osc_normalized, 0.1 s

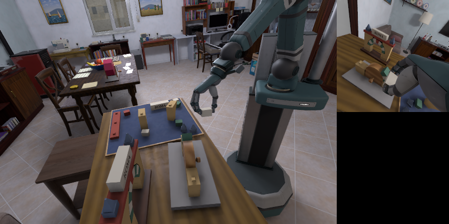R 503 -309 242, 30 15 -94, 47 -88 1, 35, tips 15 20 124, 21 69 125, 4 71 125. Base. Camera 1050 -201 589, -76 -38 -53, -39 92 -9

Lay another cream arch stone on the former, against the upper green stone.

[0.000, 0.000, 0.000, 0.000, 0.000, 0.000, 0.57, 0.000, 0.000, 0.000, 0.000, 0.000, 0.000, 0.000, 0.000, 0.000, 0.002, 0.000, 0.042]
